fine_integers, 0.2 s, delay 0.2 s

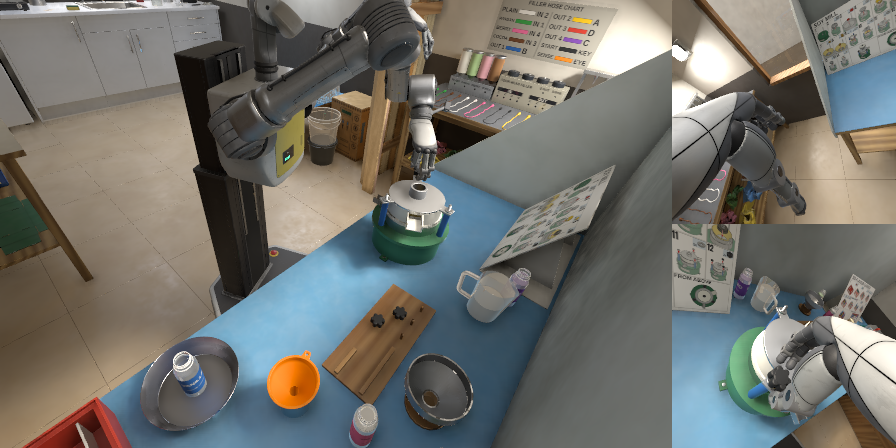R 524 45 985, 0 0 -100, 35 -94 0, 41, tips 14 22 134, 25 79 136, 6 79 135, -11 44 70. L 386 555 1196, 0 0 -100, -100 0 0, 104, tips 9 10 133, 25 -112 135, 7 -113 135, -11 -113 131. Base. Camera 502 -834 1464, -19 74 -65, 95 30 7
52395,4522,98469,30912,5573,-43,4144,1383,2156,13382,2542,7914,13563,628,7926,13546,-1052,4450,6988,38554,55524,119616,22194,-22194,-2,10370,876,995,13308,2490,-11244,13485,651,-11259,13531,-1134,-11327,13128,0,0,0

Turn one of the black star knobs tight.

52525,4507,98422,28331,13706,22,4067,1401,2157,13367,2536,7906,13565,625,7947,13552,-1030,4350,7088,38551,55514,119624,22193,-22193,8,10370,876,995,13308,2490,-11244,13485,651,-11259,13531,-1134,-11327,13128,9,-2,0
